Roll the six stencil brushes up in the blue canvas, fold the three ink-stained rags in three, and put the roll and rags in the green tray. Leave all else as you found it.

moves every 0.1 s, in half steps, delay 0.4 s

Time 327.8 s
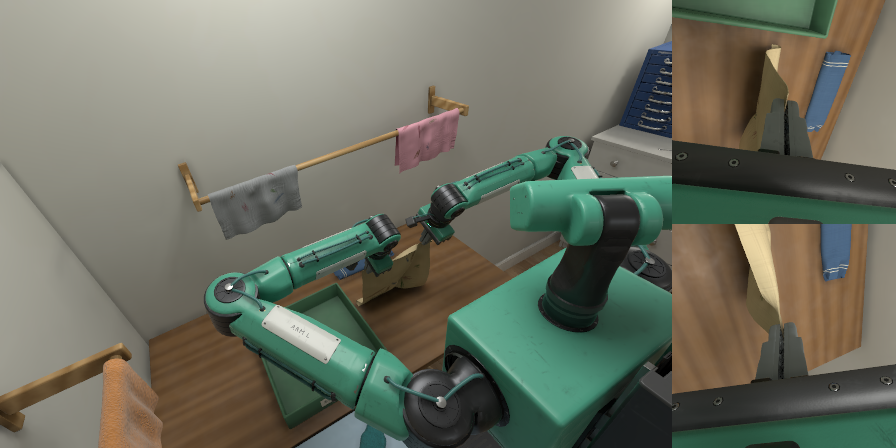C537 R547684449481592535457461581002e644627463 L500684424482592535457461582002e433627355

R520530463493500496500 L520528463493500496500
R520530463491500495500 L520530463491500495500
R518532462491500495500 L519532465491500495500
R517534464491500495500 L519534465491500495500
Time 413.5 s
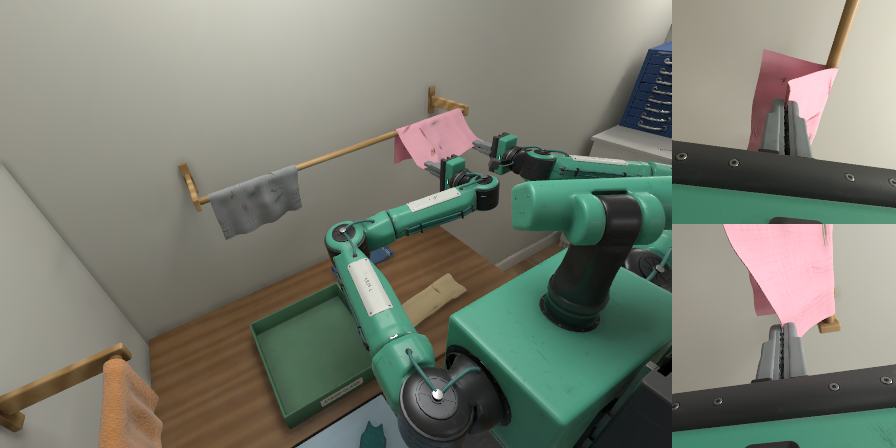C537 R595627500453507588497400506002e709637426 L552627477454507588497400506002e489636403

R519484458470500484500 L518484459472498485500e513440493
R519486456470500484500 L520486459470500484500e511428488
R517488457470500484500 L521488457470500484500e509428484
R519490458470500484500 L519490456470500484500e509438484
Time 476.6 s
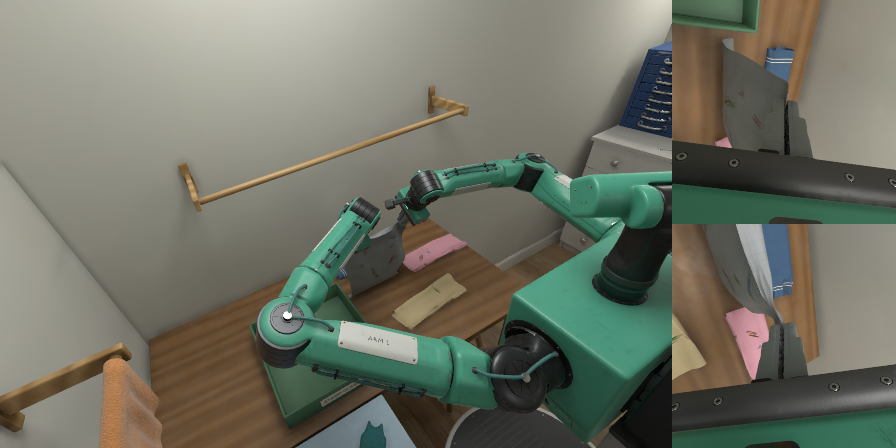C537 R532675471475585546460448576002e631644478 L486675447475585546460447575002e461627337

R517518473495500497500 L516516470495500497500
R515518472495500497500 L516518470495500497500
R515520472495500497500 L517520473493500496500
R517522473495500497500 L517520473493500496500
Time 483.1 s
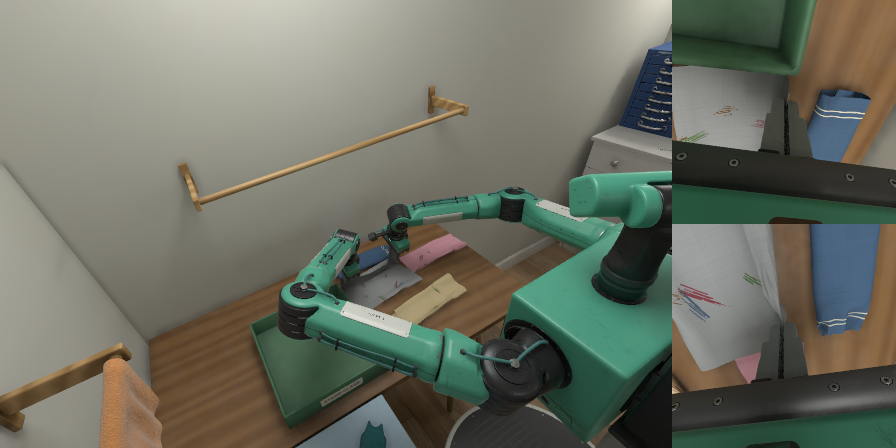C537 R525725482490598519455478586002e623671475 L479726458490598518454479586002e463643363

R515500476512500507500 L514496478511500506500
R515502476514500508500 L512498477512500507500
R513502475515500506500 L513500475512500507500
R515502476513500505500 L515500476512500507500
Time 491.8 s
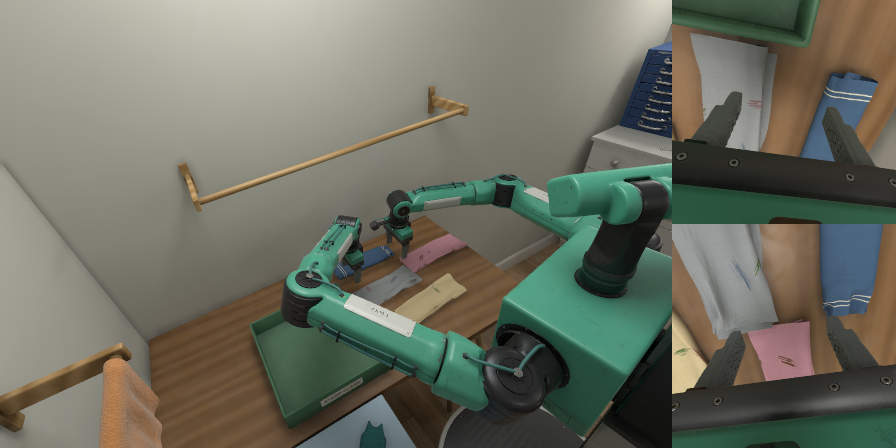C537 R529716482496600508453491588081e623668494 L484716458496600508453491588080e466637366

R544498511498506499500 L538498523500506500500 B506501519
R538498509500506500500 L534498521500508500500 B506501517
R534498509500506500500 L530500516e515498526 B505500516
R530498507500506500500 L526498514500504500500 B504500514
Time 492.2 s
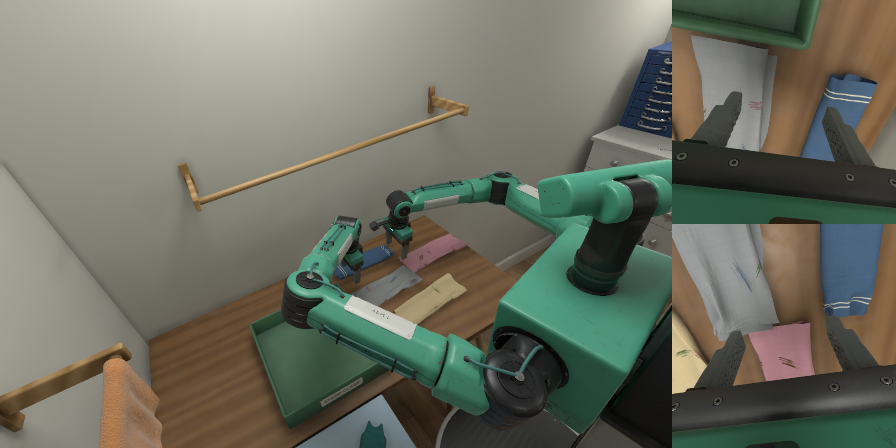C537 R528716482495600508453491588081e621669498 L484716458495600508453491588080e467638365

R527498505 L523496512500506500500 B503500511
R521498503501504498500 L519498508 B503500509
R514498503 L513498505 B502500507
R508498502 L507498504 B501500504
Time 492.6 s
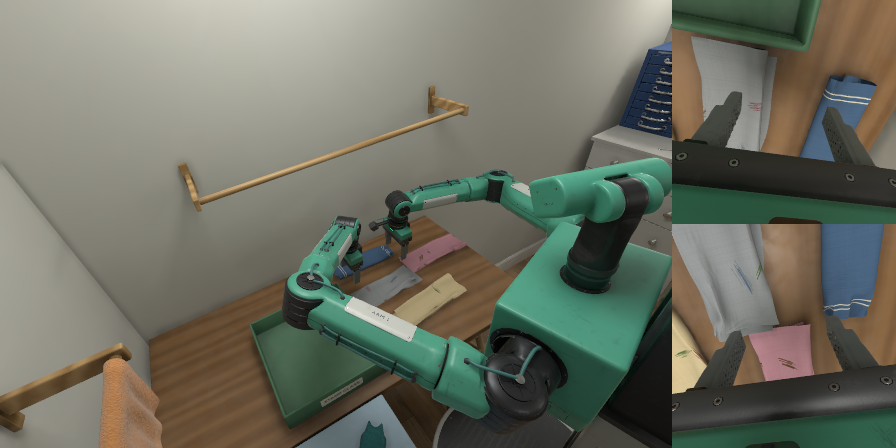C537 R528716481495600507452491587081e620669502 L483717457495600508452491587080e467638365

R505498498 L503498499502502501500
hold
L501498498500500500500
hold
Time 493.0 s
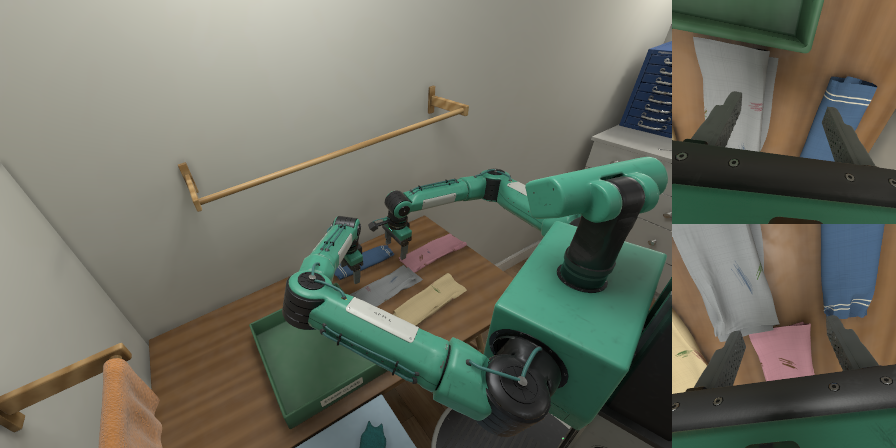C537 R527716481496600508452491587081e618669505 L483716457495600507452491587080e467638365

hold
hold
R500500504 L498500504
R497502514498500499504 L496502511498500499504
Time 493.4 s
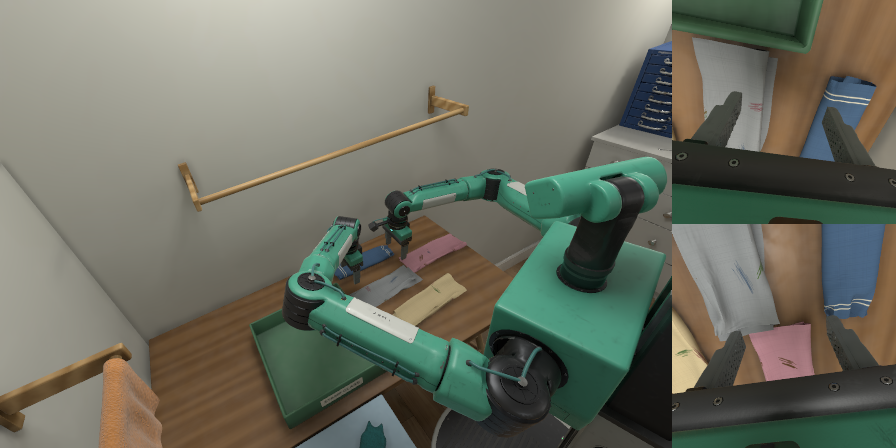C537 R528716481496600508452491587081e618669505 L483716457495600508452491587080e467638364

R492506527496500498500 L491504525496500498500
R489508537496502498504 L488506534496500498506
R488510543495502497500 L485508540496502498500
R487510545495500497503 L484510542496502498503
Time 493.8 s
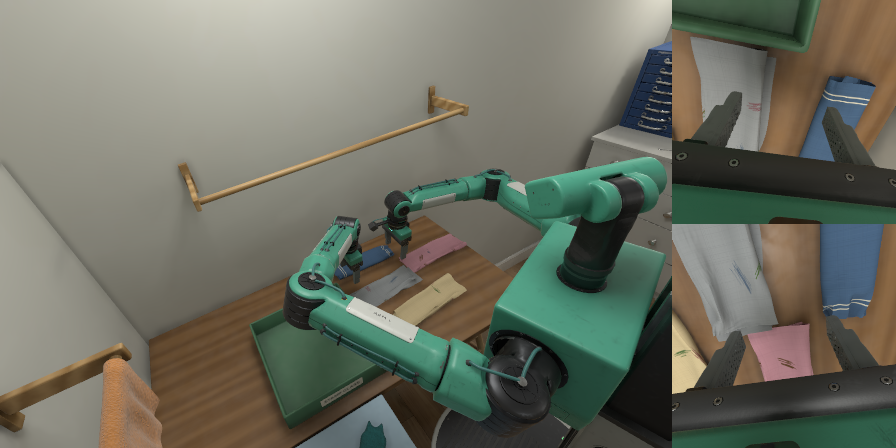C537 R528717482496600508452492587081e618669505 L483717458495600508452491587080e467638365

R487510545496500498500 L482510541496500498500
R488510543496502500500 L482508541495500497503
R489514537496502500500 L485510540496502498500e538522552
R490518531498500499500 L485512535498502499500
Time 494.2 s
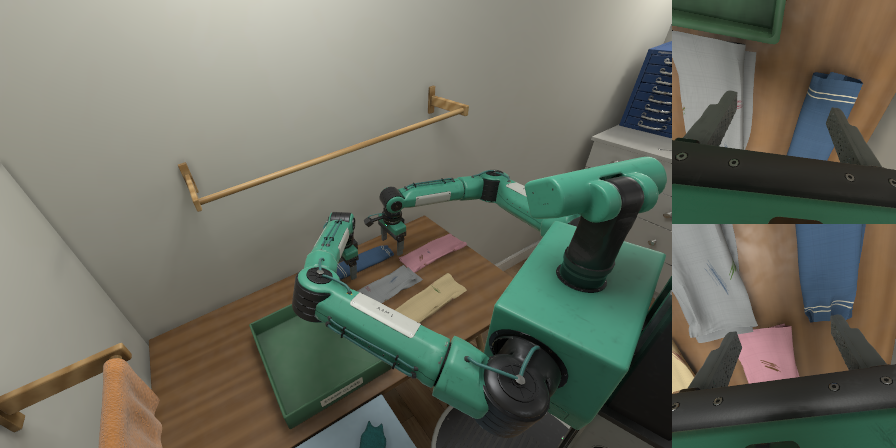C537 R524719493499600503453497588092e617671504 L479719468498600504453495588092e472643374

R492522523 L486516529498500499500
R493524517500500500503 L489520524
R495526513 L491522520
R497526510 L493522517
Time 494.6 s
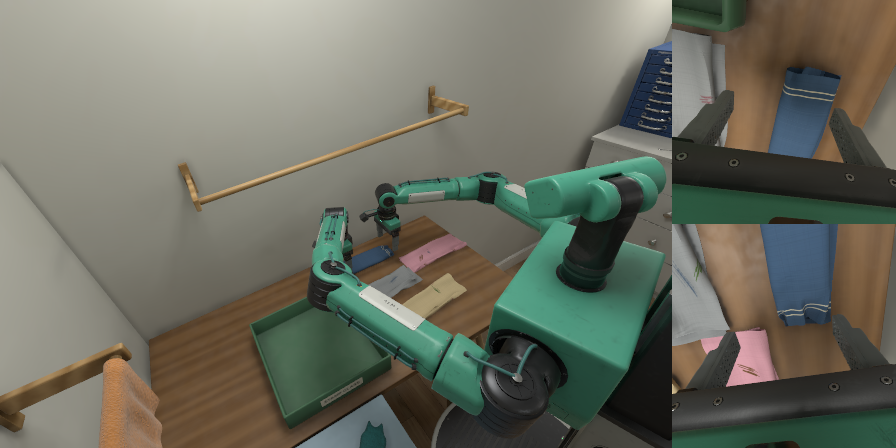C537 R522723501500600500453500588092e616671504 L476721476499600501453499589095e477647382

R497524505 L493522512
R499524502 L495522509
R501524498 L498524504
R501524498e495506497 L500524500
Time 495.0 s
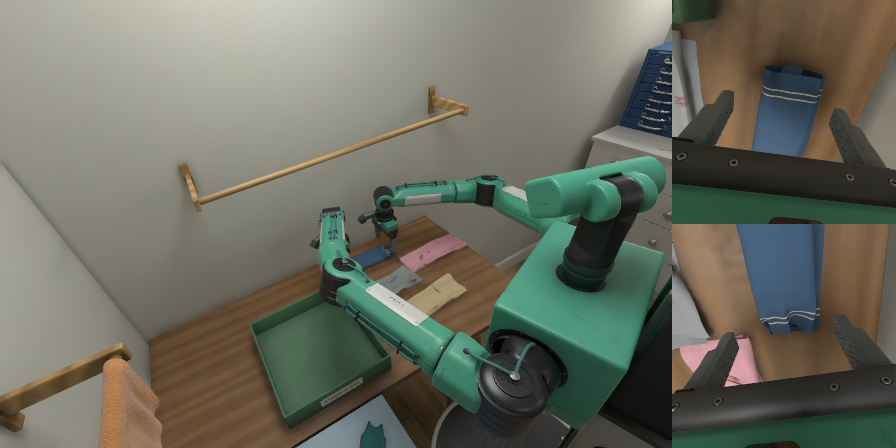C537 R521729505500600499453501588095e614674503 L473726482500600500453500588095e483653389

R499522497 L499522497
R499518497 L500522496
R501516498 L500522496
R501508498 L501518498
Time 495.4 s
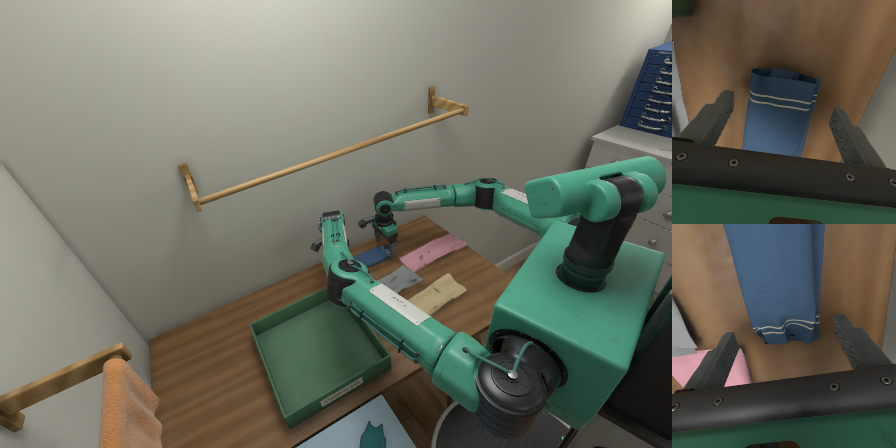C537 R521735506500600499453500588095e614677502 L473732484500600500453500588095e487658393

R501502498 L501514498
L502508496
hold
L500498496
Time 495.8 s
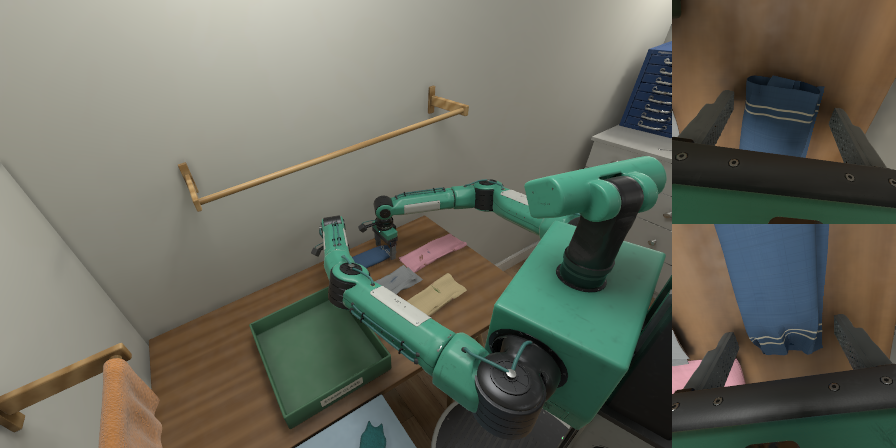C537 R520739506500600500453500588095e614678502 L472738484500600500453500588095e488662394

L500498496
hold
hold
hold
R498498495 L500498496
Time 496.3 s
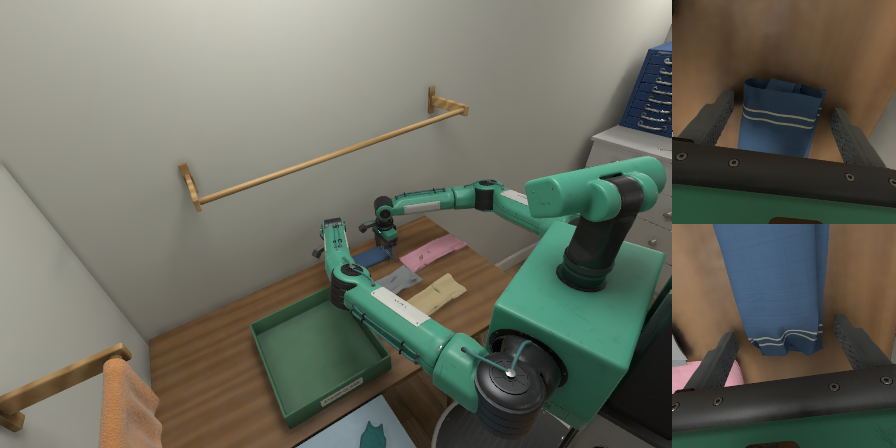C537 R521739506500600500453500588095e614678502 L472739484500600500453500588095e488663394

L499498493
hold
hold
hold
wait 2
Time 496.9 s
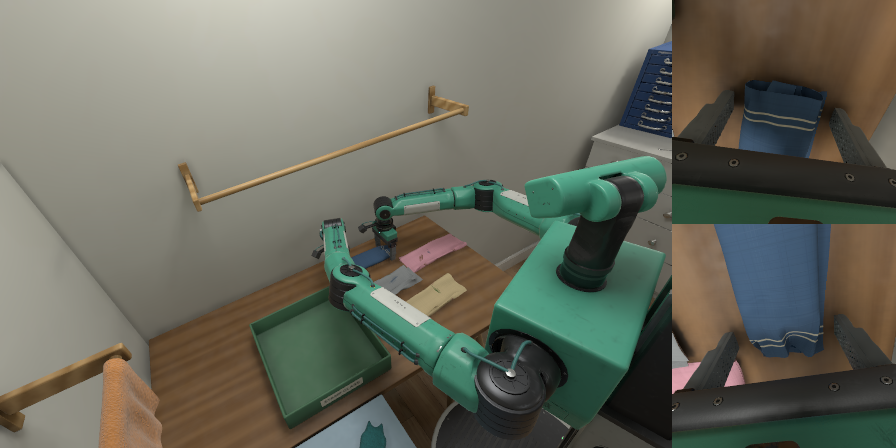C537 R520739505500600500453500588095e613678502 L472739483500600500453500588095e487663393

R500498496
R500500496 L499500497
hold
R501500498 L502500496
hold
L500500496
R499498497500500500488 L500500496500500500488
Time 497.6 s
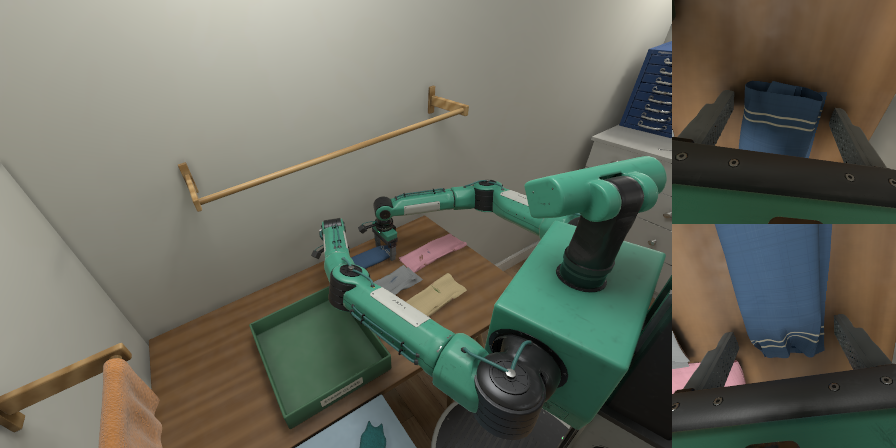C537 R520740505500600500453500588095e613678502 L472739483500600500453500588095e487663393

hold
hold
R501498498
R501498498502500501488 L501498498500500500488
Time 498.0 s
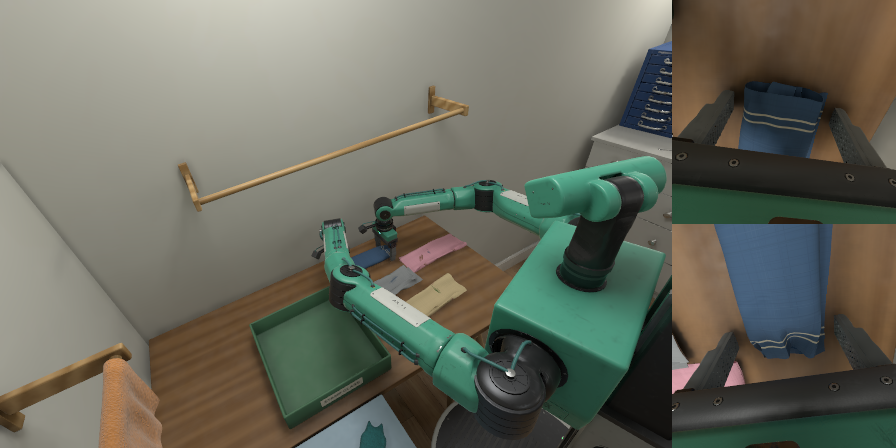C537 R520740505500600500453500588095e613679502 L472740483500600500453500588095e487663393

hold
L502498496
R501500498
R501500498500500500488 L500498496500500500490
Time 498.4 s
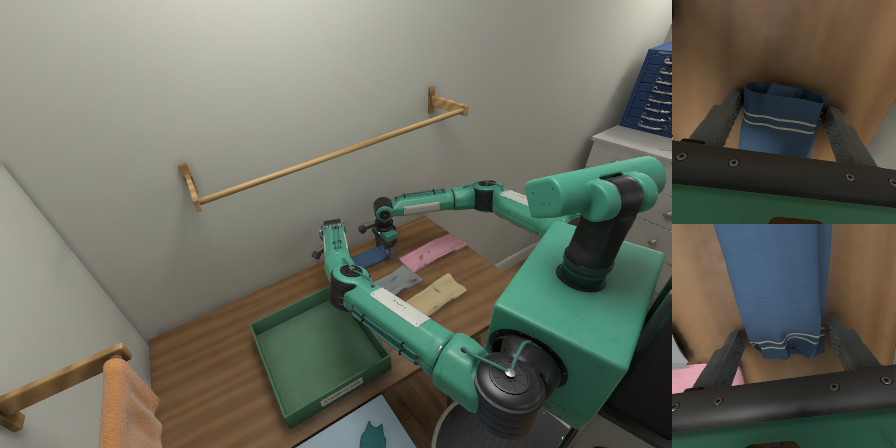C537 R520740505500600499453500588083e613679502 L472740483500600500453500588083e487663393

L500500496500500500490
L502500496502500501497
L501500498
R500498496 L499500497
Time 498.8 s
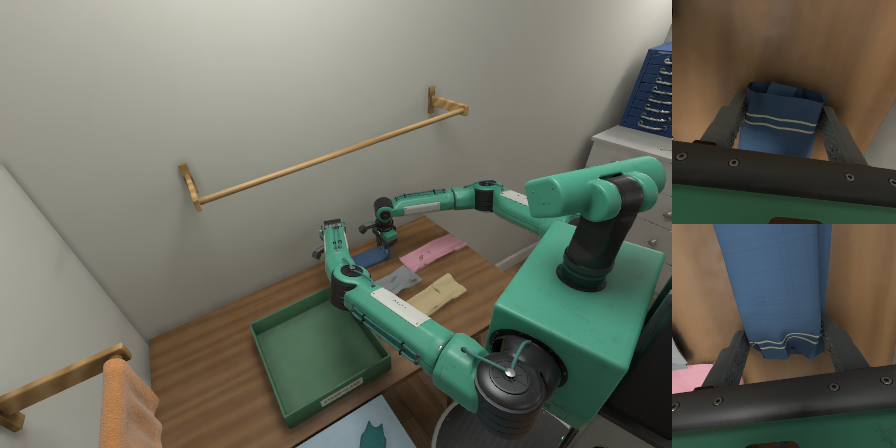C537 R520740505500600500453500588061e614679502 L472740483500600500453500588062e488663394

hold
R499500497501500498490 L500500496500500500490
R499500497500500500490
R501500498500500500500 L500500496500500500497
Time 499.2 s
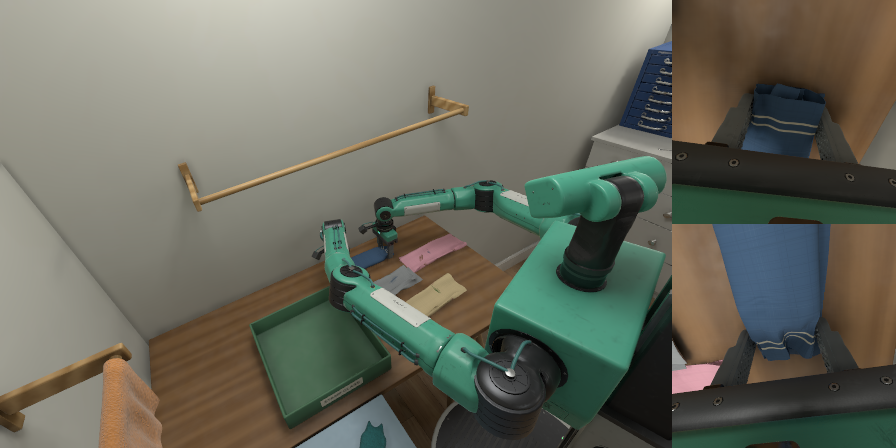C537 R520740505499600500453500588059e614679502 L472740484499600500453500588058e488663393

R501500498500500500497
hold
hold
R501498498500500500490 L502500496498500499490
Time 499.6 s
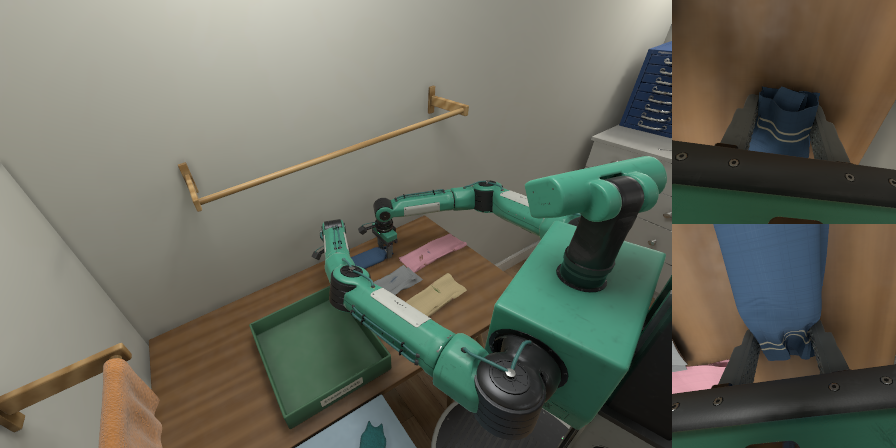C537 R520741505500600500453500588049e613679502 L472740483499600500453499588048e487663393

R501500498
R501500498500500500497
hold
hold
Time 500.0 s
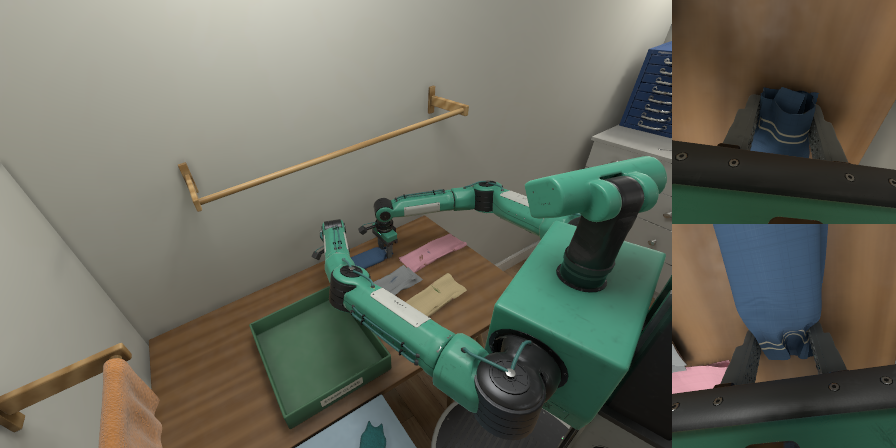C537 R520741505500600500453500588037e613679502 L472740483499600500453499588037e488664394

R501500498
R501500498500500500490 L500498496500500500490
L500500496500500500490
L500500496500500500490
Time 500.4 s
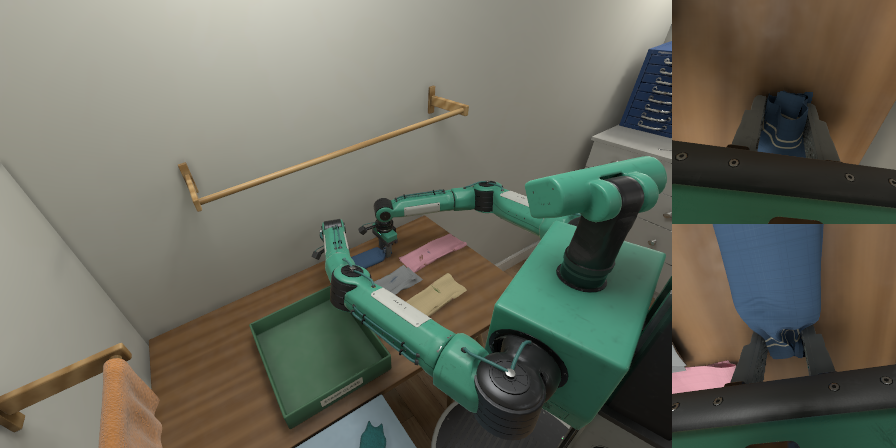C537 R520741505500600500453500588033e613679502 L472740483500600500453500588035e488664394

L502500496500500500497
hold
hold
R499498497501500498490 L500498496500500500490
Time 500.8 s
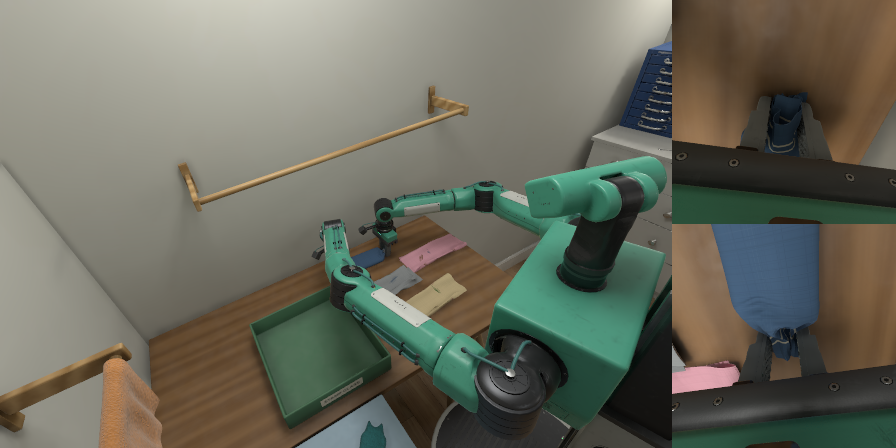C537 R520741505499600500453500588024e613679502 L472740483500600500453500588026e488664394

R499498497501500498490 L500500496
R501498498500500500490 L500500496500500500497
R501498498500500500497
hold
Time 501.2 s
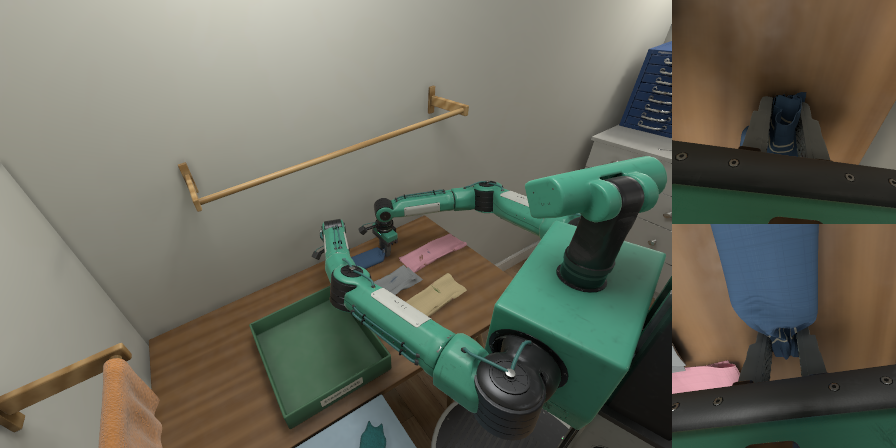C537 R520741505499600500453500588024e614679502 L472740483500600500453500588023e488664394

hold
R501500498500500500494 L500498496500500500494
R501500498500500500494 L499498497500500500494
L499500497
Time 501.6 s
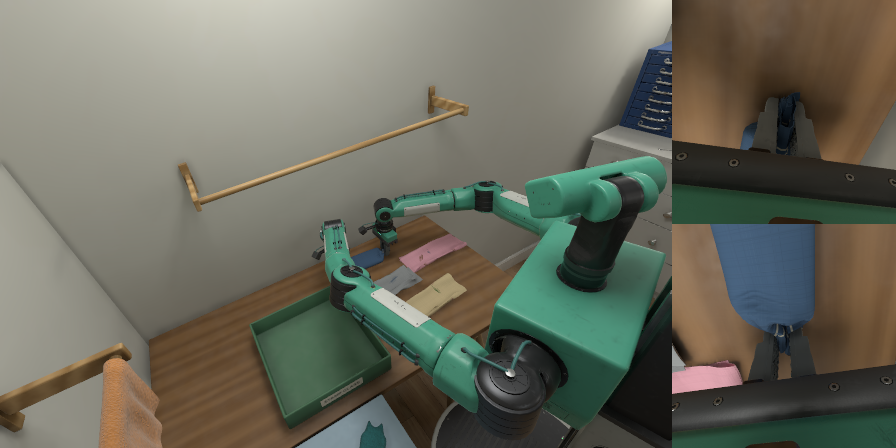C537 R520741505500600500453500588011e613679502 L472740483500600500453500588012e488664394

R501498498
hold
hold
hold
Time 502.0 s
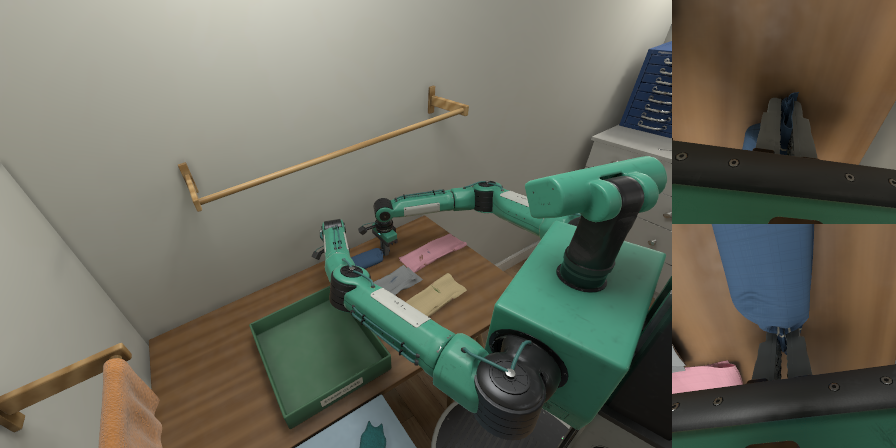C537 R520741505500600500453500588007e613679502 L472740484500600500453500589007e488664394

R501500498 L500498496
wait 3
R501498498 L499500497
hold
hold
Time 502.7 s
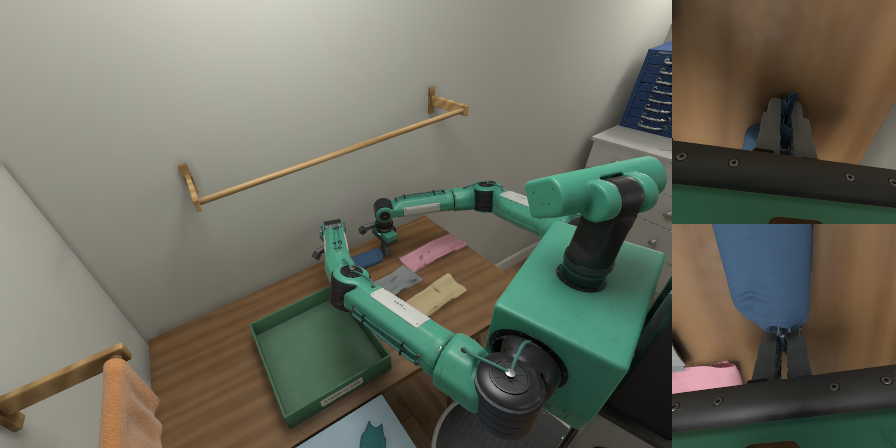C537 R520741505500600500453500588007e613679502 L472740483500600500453500588007e488664393

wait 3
R499500497 L500498496
hold
hold
R502498496
L502500496
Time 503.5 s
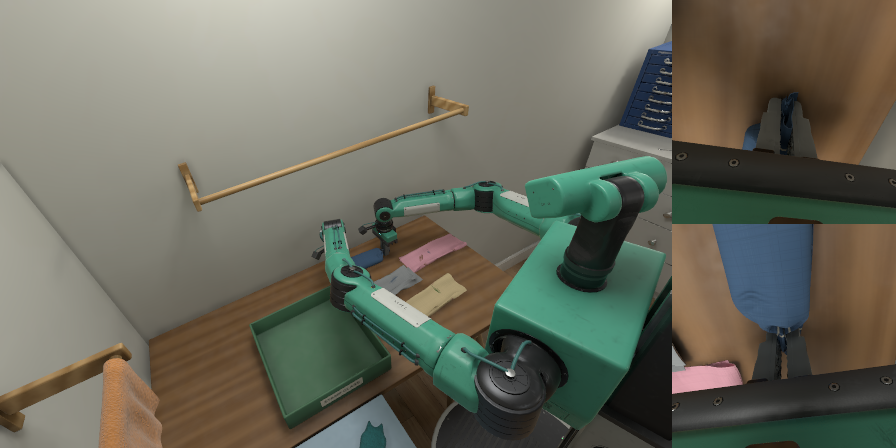C537 R520741505500600500453500588007e613679502 L472740483500600500453500588007e488664394

hold
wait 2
R501500498
hold
R501498498
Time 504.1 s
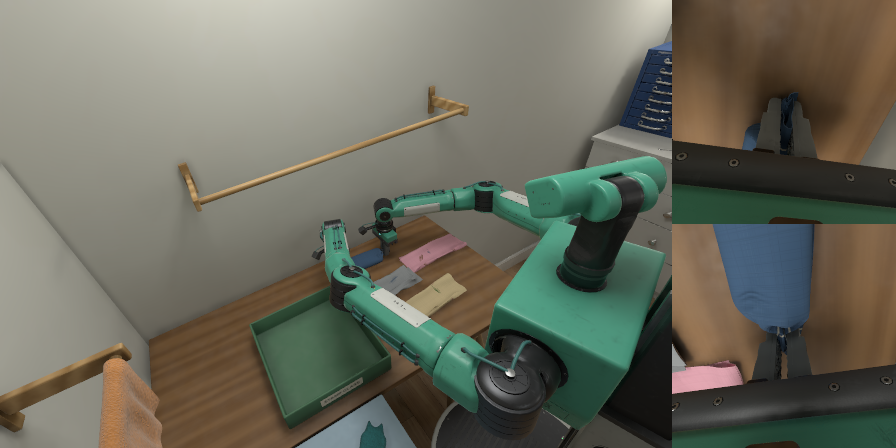C537 R520741505500600500453500588007e613679502 L472740483500600500453500588007e488664393

hold
hold
hold
L499498497
hold
L500500496
hold
R501500498
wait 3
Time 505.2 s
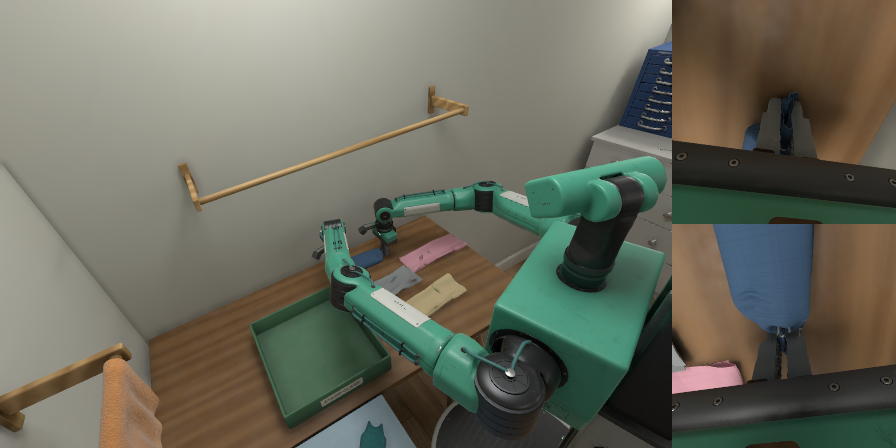C537 R520741505500600500453500588007e613679502 L472740483500600500453500588007e488664393

hold
R499498497
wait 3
L502498496
hold
R501500498
L499500497
R501498498
L500498496
hold
L499500497
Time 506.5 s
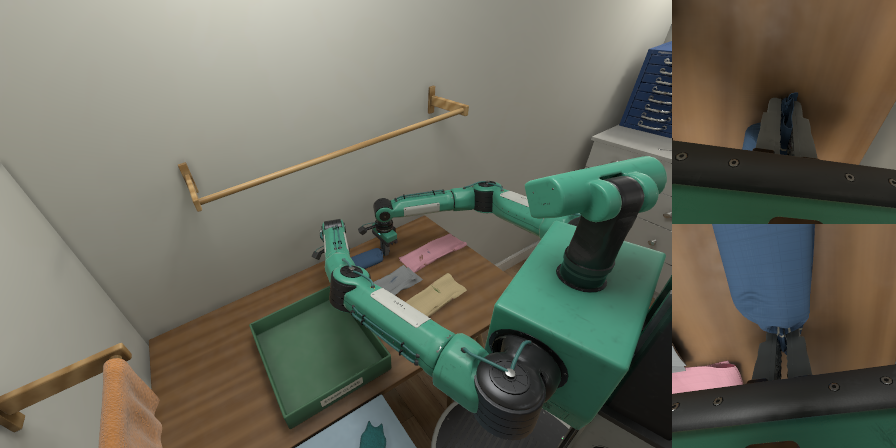C537 R520741505500600500453500588006e613679502 L472740483500600500453500588007e488664393

hold
R501500498
hold
hold
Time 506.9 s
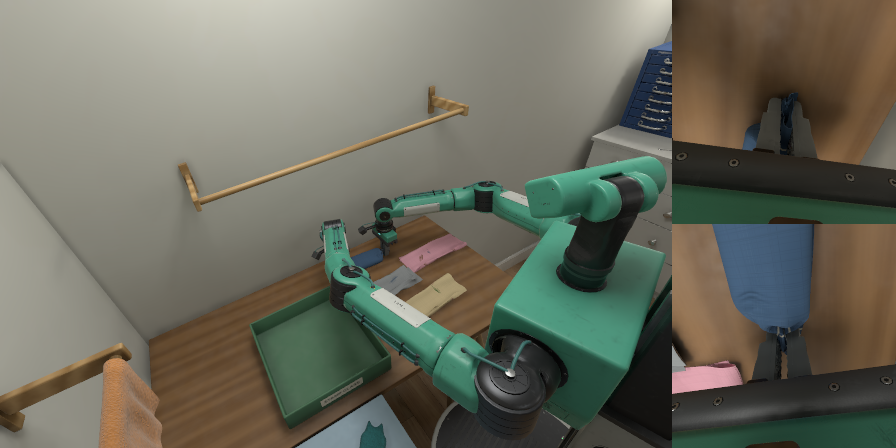C537 R520741505500600500453500588006e613679502 L472740483500600500453500588007e488664394

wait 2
L500498496
R501498498
hold
R501496498
L502496496
R501494498 L502494496
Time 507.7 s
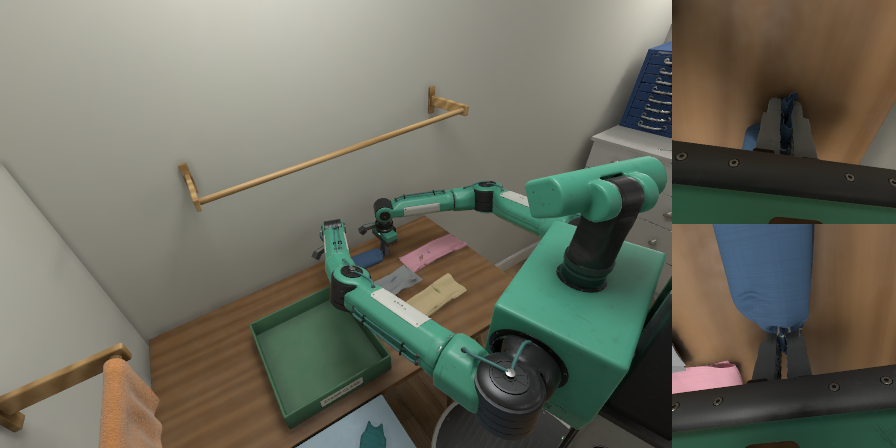C537 R520741505500600500453500588006e613679502 L472740483500600500453500588007e488664393

R499490497 L500490496
R499488497 L500488496
R500486496 L502484496
R500484496 L502482496
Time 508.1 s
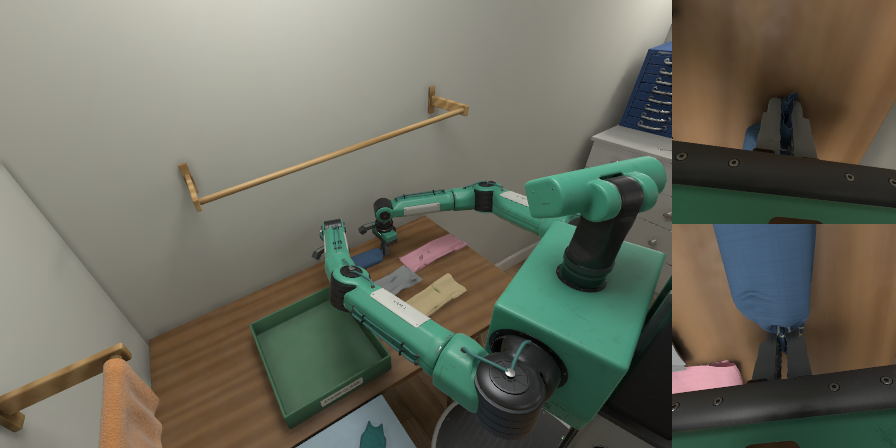C537 R520741505500600500453500588006e613679502 L472740483500600500453500588007e488664393

R499482497 L502482496
R499480497 L502482496
R499480497 L502482496
R501482498 L502482496
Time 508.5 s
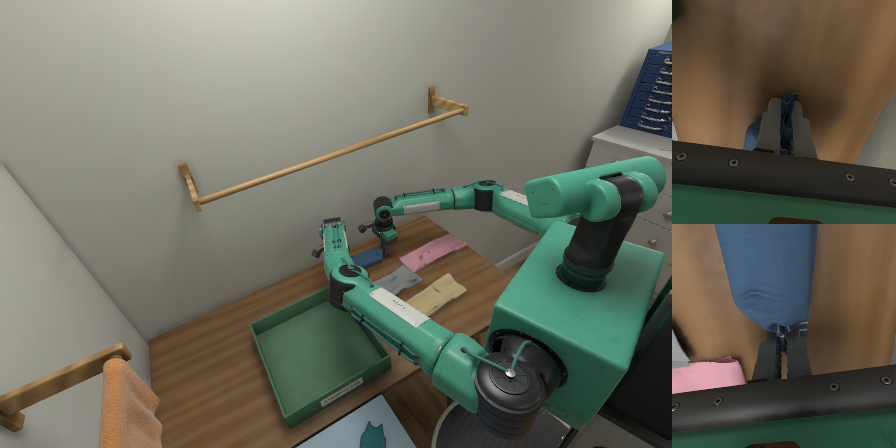C537 R520738505500600500453500588006e613678502 L472737483500600500453500589007e487662393

R501480498 L503480495
R499478497 L503478495
R499478497 L502478492
R500478496 L504478493
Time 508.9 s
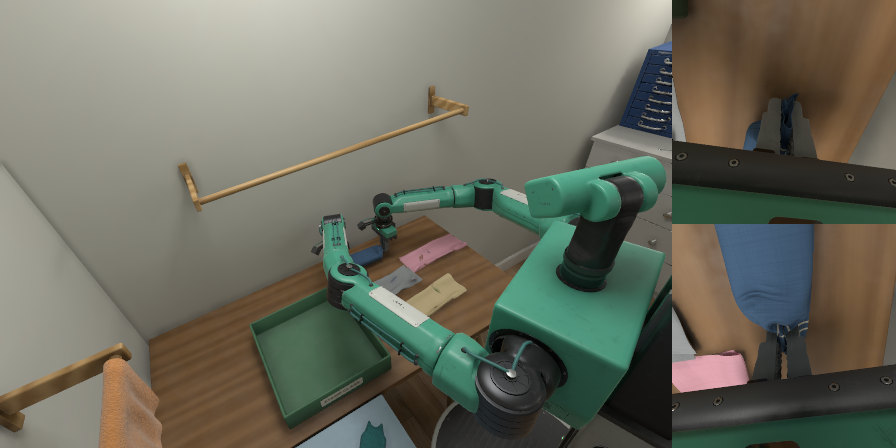C537 R520735505500600500453500588006e613677502 L473734483500600500453500588007e486660392

R500476496 L504478493
R500476496 L505476491
R502476496 L504476493
R502478496 L504478493
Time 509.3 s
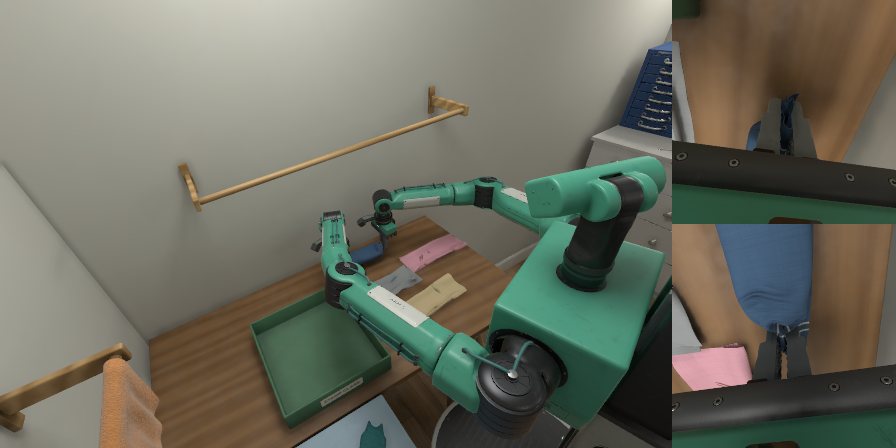C537 R520731505500600500453500588006e613675502 L473730483500600500453500588007e485658391

R499484497 L504484493
R499490497 L501490494
L502494496
R501496498
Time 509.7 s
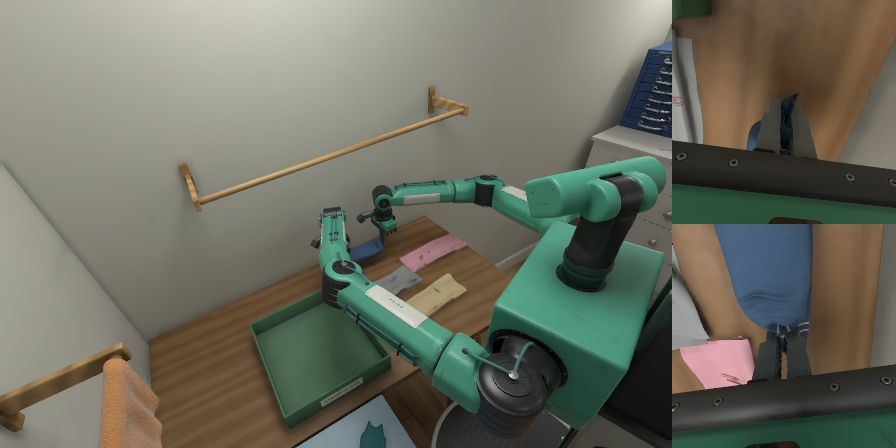C537 R520726505500600500453500588006e613673503 L474725482500600500453500588007e484655390

hold
hold
R500494496 L500494496e506498506
R502490492 L502490492e502494501
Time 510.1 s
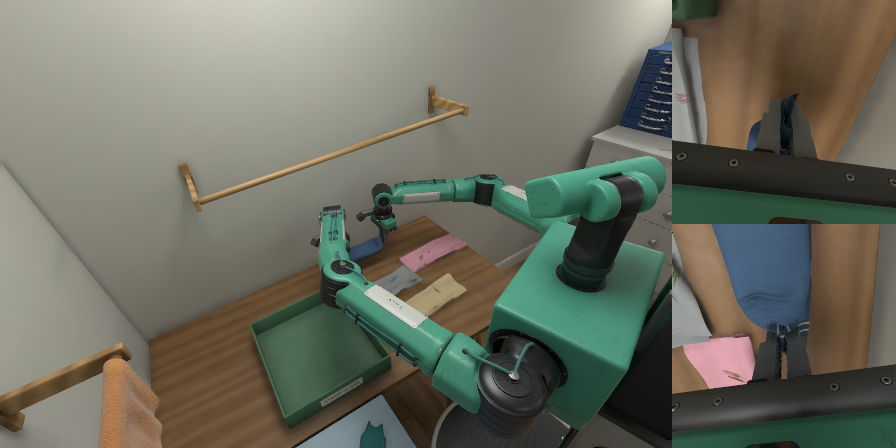C537 R520725505500600500453500588006e613673503 L474724481500600500453500588007e483654389

R503486490 L504486489e497494496
R502480488 L501482485e494496494
R504476484 L502476483e492490489
R505472482 L503472481e492482486
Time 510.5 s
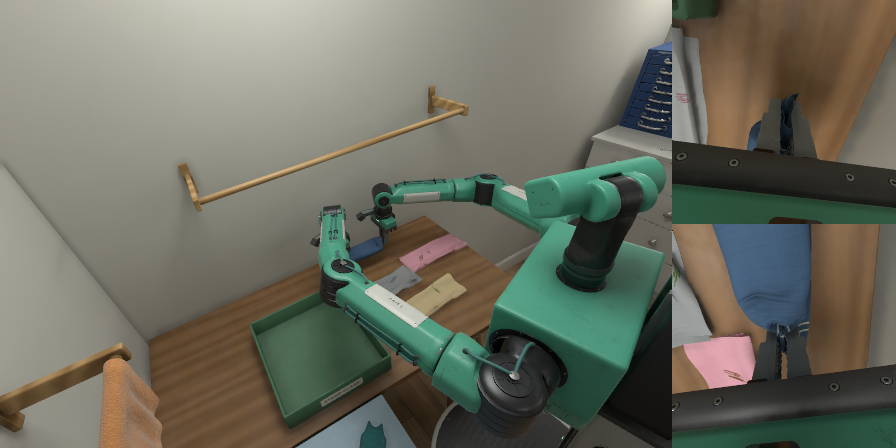C537 R520724505500600500453500588006e613673503 L474723481500600500453500588007e483653389

R504468480 L506470481
R504466480 L505468478
R502470476 L504470477
R500472475 L498472474
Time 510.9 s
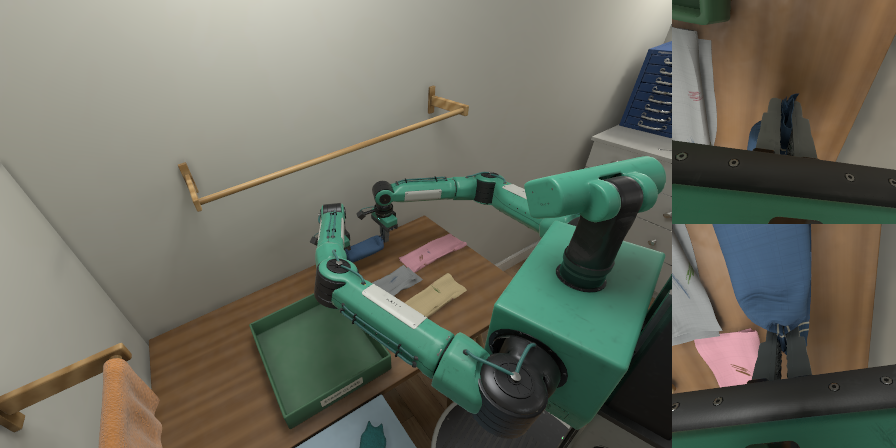C537 R520720502500600500453500588006e613671503 L475719479500600500453500588007e481650387

R493474471 L494474469
R489478466e478488495 L489476466
R484482462e474490493 L484480462
R480484457e471490491 L480484457
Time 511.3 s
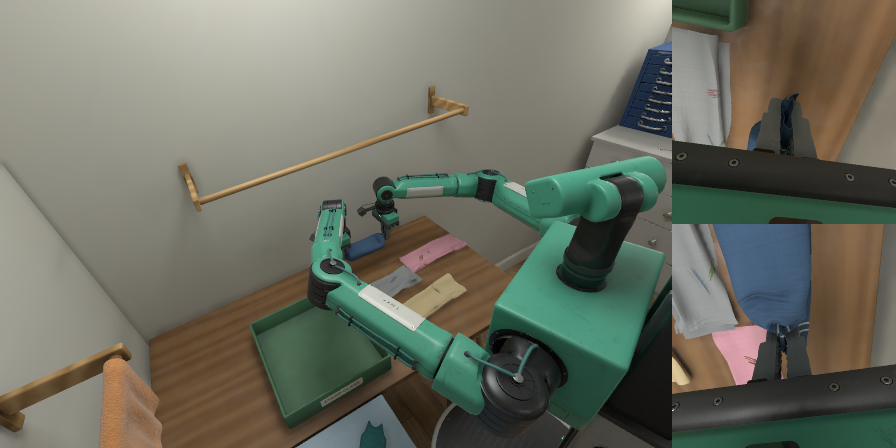C537 R521713497500600500453500588006e613668503 L475713473500600500453500588007e476644381

R475486454e466494488 L477486455
R475486454 L475486454
R473488453 L473488453
R472488455 L472488455e482494463
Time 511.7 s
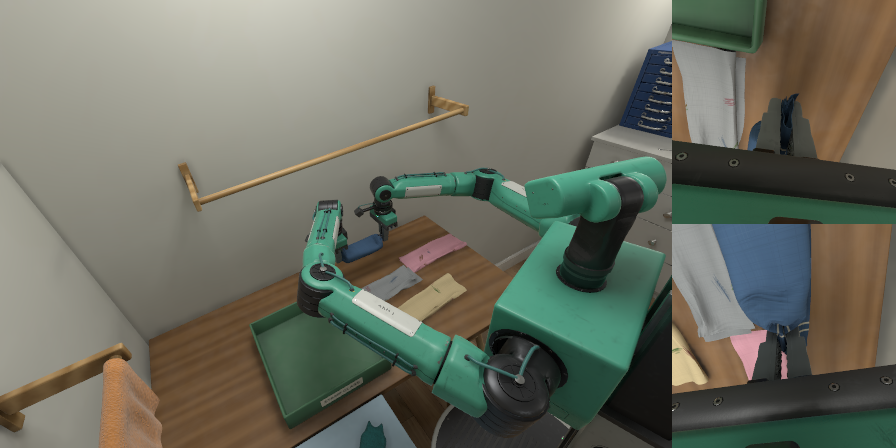C537 R517709489500600500453500588006e609666502 L472708466500600500453500588007e471641373

R470490454 L469490456e483494464
R468492455 L467492457e483500464
R464494458 L463494455e483502464
R459496457 L459494457e486502467
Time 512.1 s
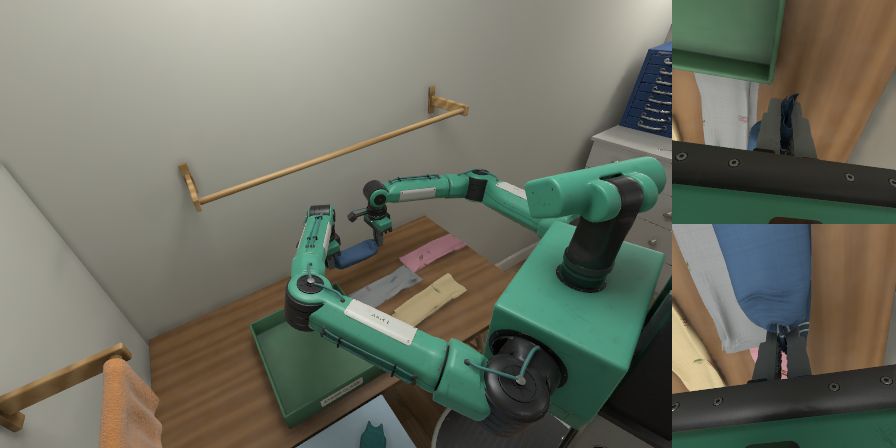C537 R511707480500600500453500588006e601665499 L466706456500600500453500588007e466639363

R457496458 L457496458e488502468
R457498458 L455498457
R457498458 L455498457
R457498458 L457498458
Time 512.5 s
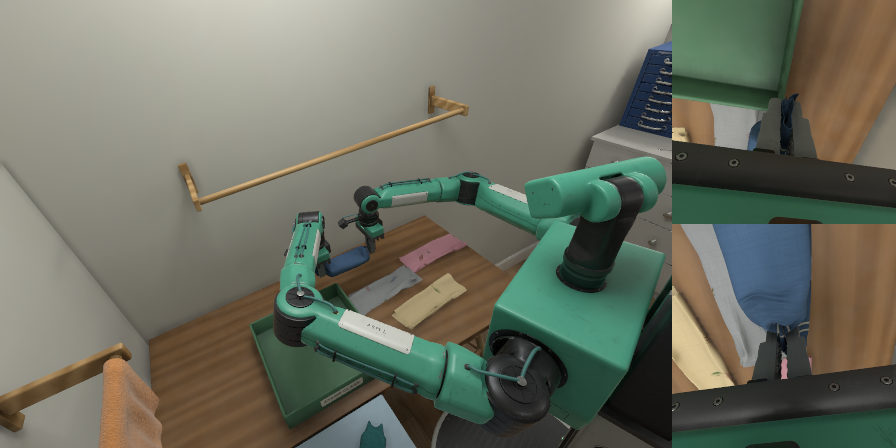C537 R504706471500600500453500588006e594664496 L458705448500600500453500588007e463639356

R457496458 L457498458
R457498458 L456498460e493504471
R456498460 L456496460e494502474
R458498461 L458496461e495504472
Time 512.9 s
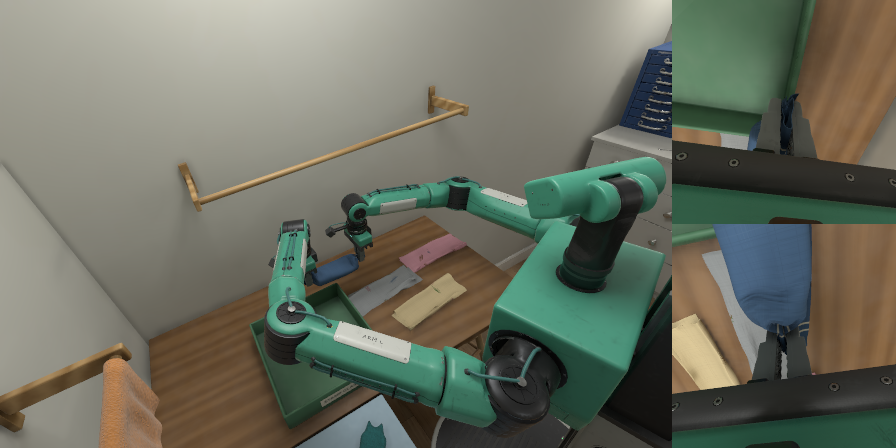C537 R492706461500600500453500588006e580664487 L447705437500600500453500588007e459639345

R459498462 L458498461e495506477
R461502463 L461500463e495508479
R464504466 L464504466e496510482
R465506472 L463508471e497512489
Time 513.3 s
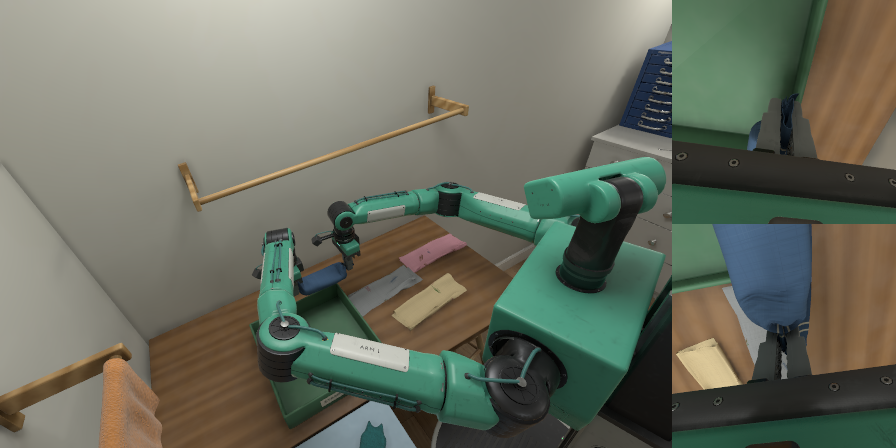C537 R483706453500600500453500588006e573663481 L437705429500600500453500588007e458640339

R468510476 L467510477e498510495
R470514479 L472514480
R476518485 L476516482
R480520487 L478518486
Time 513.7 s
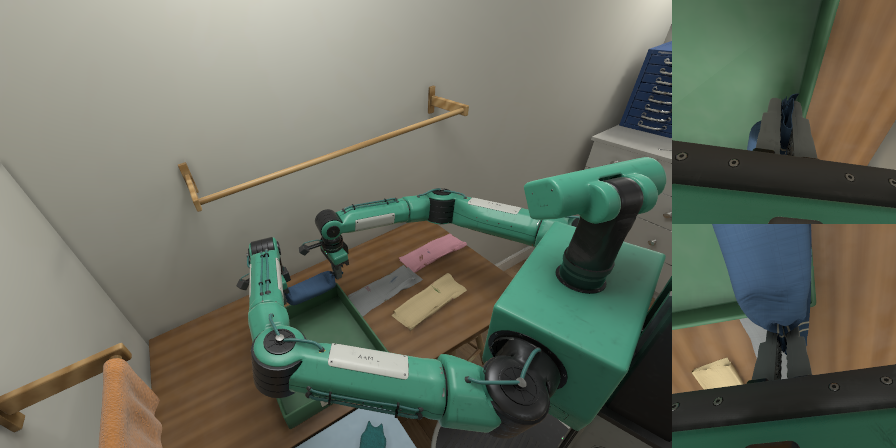C537 R474707445500600500453500588006e564662471 L428706421500600500453500588007e456641333

R485522490 L484520491
R490522492 L490522492
R496524495 L496524495
R499526497 L499524497
